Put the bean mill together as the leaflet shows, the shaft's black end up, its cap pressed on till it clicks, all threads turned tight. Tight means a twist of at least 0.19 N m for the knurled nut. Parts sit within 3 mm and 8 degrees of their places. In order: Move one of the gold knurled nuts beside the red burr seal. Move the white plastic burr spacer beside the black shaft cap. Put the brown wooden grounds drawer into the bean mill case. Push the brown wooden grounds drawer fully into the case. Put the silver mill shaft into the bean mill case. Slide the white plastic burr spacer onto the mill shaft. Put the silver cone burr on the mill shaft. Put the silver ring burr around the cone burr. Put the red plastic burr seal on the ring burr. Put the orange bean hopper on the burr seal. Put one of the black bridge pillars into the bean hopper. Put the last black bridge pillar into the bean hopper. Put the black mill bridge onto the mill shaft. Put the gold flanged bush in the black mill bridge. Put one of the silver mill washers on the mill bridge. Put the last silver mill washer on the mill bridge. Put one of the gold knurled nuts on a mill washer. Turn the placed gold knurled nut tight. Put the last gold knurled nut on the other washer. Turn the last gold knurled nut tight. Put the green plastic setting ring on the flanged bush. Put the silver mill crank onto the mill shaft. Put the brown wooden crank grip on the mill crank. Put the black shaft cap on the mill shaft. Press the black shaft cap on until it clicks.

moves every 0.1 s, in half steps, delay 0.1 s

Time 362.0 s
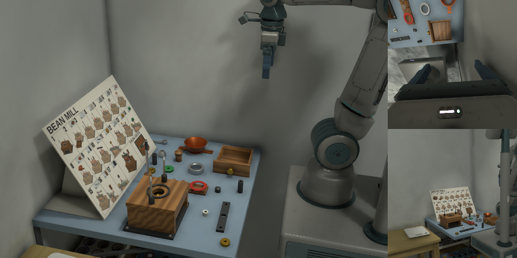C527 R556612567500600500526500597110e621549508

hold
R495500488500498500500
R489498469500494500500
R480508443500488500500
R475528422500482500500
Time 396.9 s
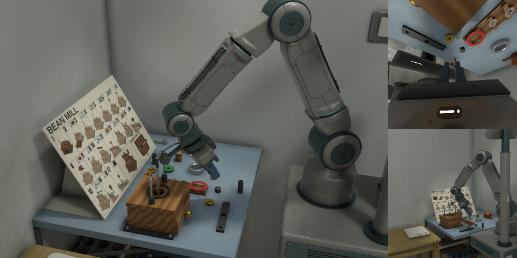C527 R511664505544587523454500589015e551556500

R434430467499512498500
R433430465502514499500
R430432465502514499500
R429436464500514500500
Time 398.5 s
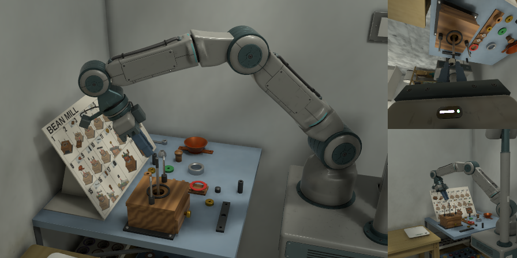C527 R473637485550586506487500599015e529572494

R531500508
R518502506
R507506502
R501510502
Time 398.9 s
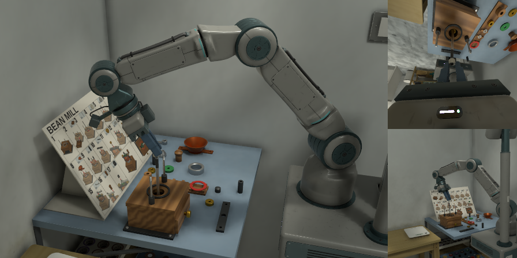C527 R477638486550586506488500599015e533568495

R500512500
R500512500
R500506500
hold
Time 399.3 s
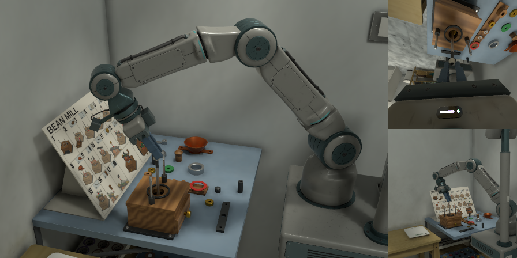C527 R477640486550586506488500599015e533569495

hold
hold
R501524510497498500500
R499550517
R499568514
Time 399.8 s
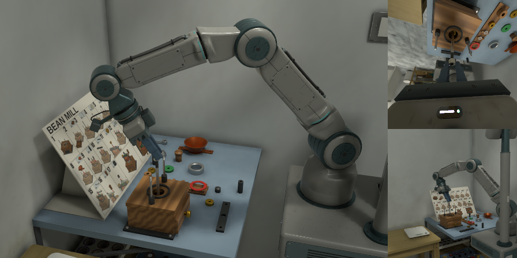C527 R477644487550586505487501599015e531570496

R500574503
R500576500e481520487
R500574500e481520487
R500564500
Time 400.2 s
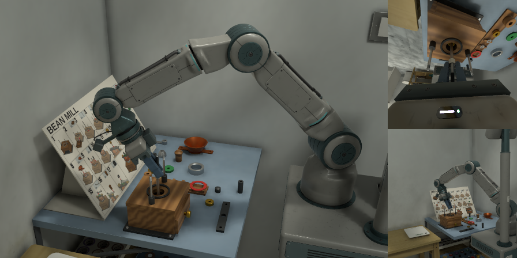C527 R477659488550586505487501599015e527574494

R500548500
R500528500
hold
hold
